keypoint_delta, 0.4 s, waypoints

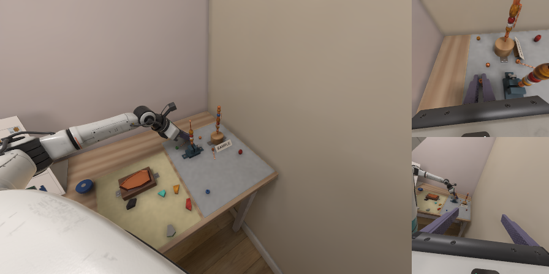R 393 32 -53, -27 34 90, 89 -26 37, 128. L -86 500 543, 49 76 42, 64 0 -76, 11. Base. Head 28 43. Camera 520, 0 68 74, 100 0 0

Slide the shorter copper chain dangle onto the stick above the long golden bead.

L498464491494500510498500501
